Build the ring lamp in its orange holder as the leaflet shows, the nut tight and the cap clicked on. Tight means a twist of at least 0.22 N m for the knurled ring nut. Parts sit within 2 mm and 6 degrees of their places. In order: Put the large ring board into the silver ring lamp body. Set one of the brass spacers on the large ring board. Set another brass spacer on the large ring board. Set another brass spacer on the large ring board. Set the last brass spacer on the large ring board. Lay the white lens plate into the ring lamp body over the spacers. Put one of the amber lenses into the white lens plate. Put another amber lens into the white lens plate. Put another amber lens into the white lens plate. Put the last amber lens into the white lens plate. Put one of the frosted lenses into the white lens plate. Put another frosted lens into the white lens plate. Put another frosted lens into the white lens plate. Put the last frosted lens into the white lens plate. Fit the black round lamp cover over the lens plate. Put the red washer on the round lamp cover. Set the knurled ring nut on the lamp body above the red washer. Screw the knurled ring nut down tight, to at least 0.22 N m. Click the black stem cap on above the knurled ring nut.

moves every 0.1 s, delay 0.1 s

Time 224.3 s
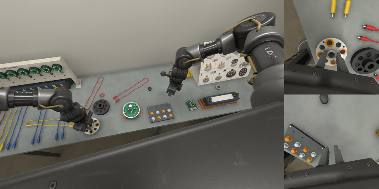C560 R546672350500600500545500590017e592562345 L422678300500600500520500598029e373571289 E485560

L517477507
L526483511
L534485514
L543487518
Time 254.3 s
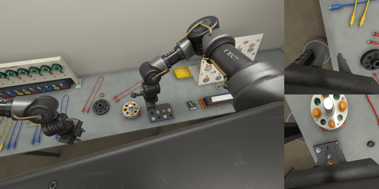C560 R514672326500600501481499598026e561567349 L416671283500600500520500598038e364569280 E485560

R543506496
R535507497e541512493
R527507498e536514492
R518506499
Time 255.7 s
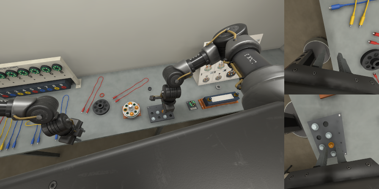C560 R534676324500600500481500598026e580572346 L416672283500600500520500598038e364569280 E485560

R500514498
R501518498
R500516500
R500510500
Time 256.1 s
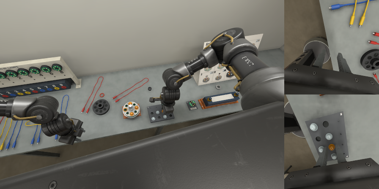C560 R534682324500600500481500598026e579576345 L416672283500600500520500598038e364569280 E485560

hold
hold
R501500500500500500487
R501500500
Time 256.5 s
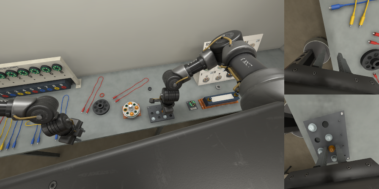C560 R534683324500600500481500598022e580577345 L416672283500600500520500598038e364569280 E485560

hold
hold
R500498500
R500489500
R499478500
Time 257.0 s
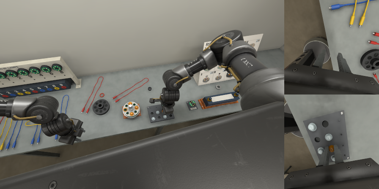C560 R534681324500600500481500598016e580576345 L416672283500600500520500598038e364569280 E485560

R497470500
R493469500
R485474500
R476482500
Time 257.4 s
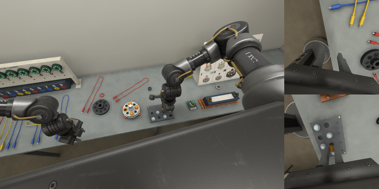C560 R531670324500600501481499598016e578568347 L416672283500600500520500598038e363569280 E485560

R465487500
R456488500e453491506
R448487500e445490504
R443487500e443490501
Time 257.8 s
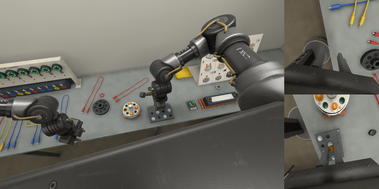C560 R516665324500600500481500598016e561565349 L416672283500600500520500598038e364569280 E485560

R439487500
R440488499
R440489500
R444492500
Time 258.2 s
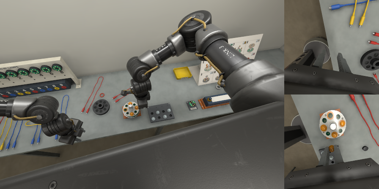C560 R492661324500600500481500598016e540563347 L416672283500600500520500598038e364569280 E485560

R450496500
R459501500
R470511500
R479521500
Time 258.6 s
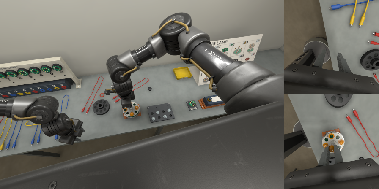C560 R476661324500600500481500598016e526563343 L416672283500600500520500598038e364569280 E485560

R489525500
R495522500
R499513500
hold
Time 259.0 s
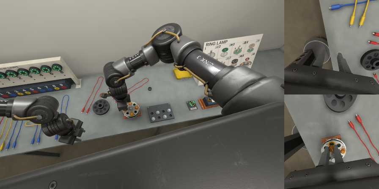C560 R472669324500600500481500598016e522569340 L416672283500600500520500598038e364569280 E485560

hold
hold
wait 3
R500504500
R500509500
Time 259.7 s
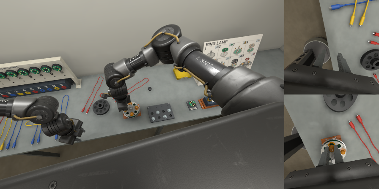C560 R472670324500600500481500598016e522570340 L416672283500600500520500598038e364569280 E485560

R500513500
R500512500
R500509500
R500507500
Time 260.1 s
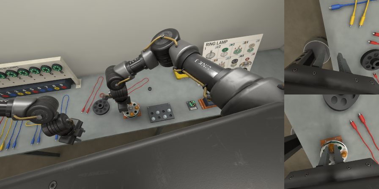C560 R472674324500600500481500598016e522573339 L416672283500600500520500598038e364569280 E485560

R500504499
R500502499
hold
hold
hold
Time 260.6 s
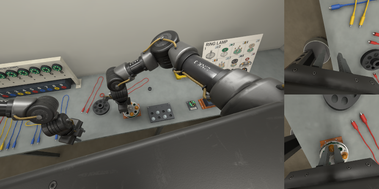C560 R472676324500600500481500598016e522574339 L416672283500600500520500598038e364569280 E485560

R500500500500500500510
R500500500500500500505
hold
hold
hold
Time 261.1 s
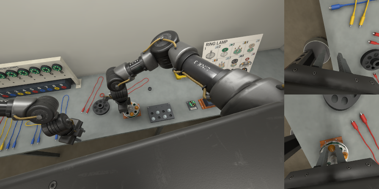C560 R472676324500600500481500598021e522574339 L416672283500600500520500598038e364569280 E485560

hold
R501498500
R501497500
R500494500
R500491500
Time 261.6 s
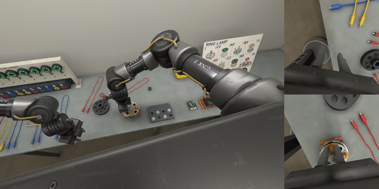C560 R472675324500600500481500598021e522573339 L416672283500600500520500598038e364569280 E485560

R500488500
R501486500
R505482499500499500505
R512477497500498500500
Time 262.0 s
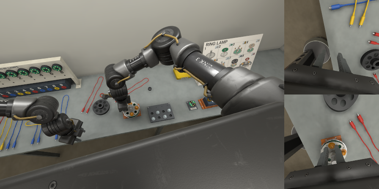C560 R473669324500600500481500598021e523569340 L416672283500600500520500598038e364569280 E485560

R522479495500496500500
R531486493500496500500
R542496490499495500500
R551502487499495500500e537498512
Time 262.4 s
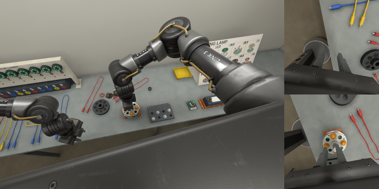C560 R484663321500600500475499597026e532565345 L416672283500600500520500598038e364569280 E485560

R557508486500495500500
R559512486500495499500
R556515486499495499500
R549517488499495500500
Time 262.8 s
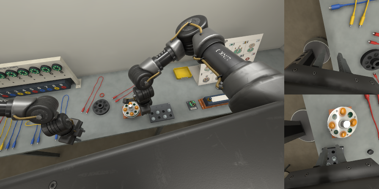C560 R505667316500600500469500595026e548567348 L416671283500600500520500598038e364569280 E485560

R539518490500496500500
R529517493500496500500
R518515495500497499500
R509512498500498499500
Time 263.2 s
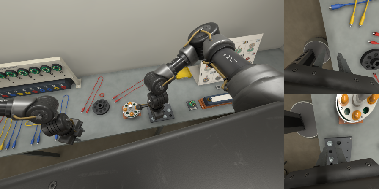C560 R518674313500600500464500593026e558573348 L416671283500600500520500598038e363569280 E485560

R503508499
R500504500
R500501500
hold
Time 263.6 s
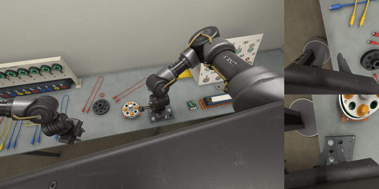C560 R519676313500600500463500593026e559575347 L416671283500600500520500598038e364569280 E485560

hold
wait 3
R500507500
R501515499
R501518499
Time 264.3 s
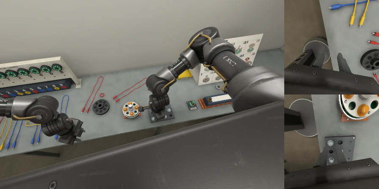C560 R519678313500600500463500593026e559577347 L416671283500600500520500598038e364569280 E485560

R501515499
R500509500
hold
hold
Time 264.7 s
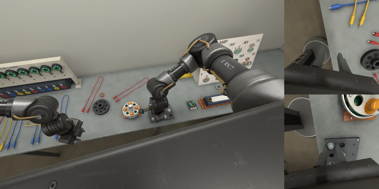C560 R519682313500600500463500593026e560580345 L416671283500600500520500598038e364569280 E485560

R500500500500500500487
hold
hold
hold
R500499500
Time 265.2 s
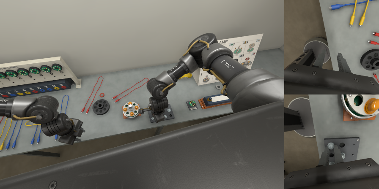C560 R519683313500600500463500593016e560580345 L416671283500600500520500598038e364569280 E485560

R500493500500500500496
R500485500
R499474501500499500500
R497468501500497500500
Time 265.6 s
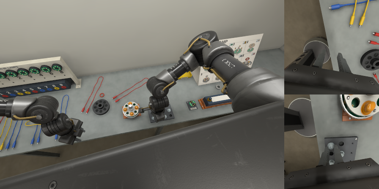C560 R519677313500600500463500593016e559577347 L416671283500600500520500598038e364569280 E485560

R491473506500492500500e491474507
R484483511500487500500e487479505
R475490518500484500500
R468492523500483500500
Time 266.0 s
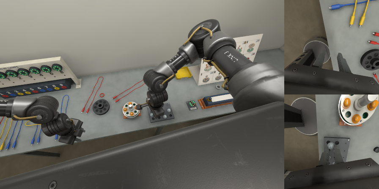C560 R513670317500600500450500586016e555569349 L416672283500600500520500598038e364569280 E485560

R461494528500483500500
R457496531500483500500
R457498530500483500500
R462499527500483501500
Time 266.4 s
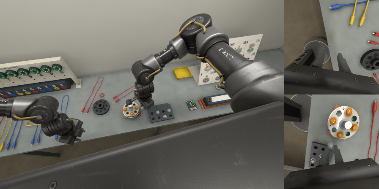C560 R498668328501600500431501573016e544565348 L416672283500600500520500598038e364569280 E485560

R470501521500483501500
R479502516501485501500
R488502510501489500500
R493502505500494500500
